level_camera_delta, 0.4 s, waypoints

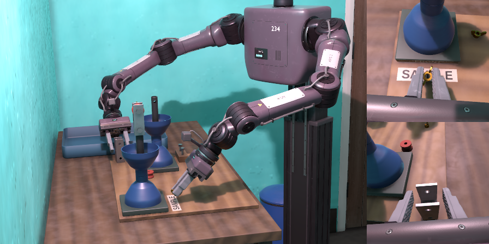R -247 616 1973, 23 61 -75, -96 0 -29, 48. L -40 631 1588, -66 75 -8, -12 0 99, 14. Base. Camera 683, -1 26 97, 100 3 0

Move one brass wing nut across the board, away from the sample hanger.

R500500500 L560486641500527498493 B500500500
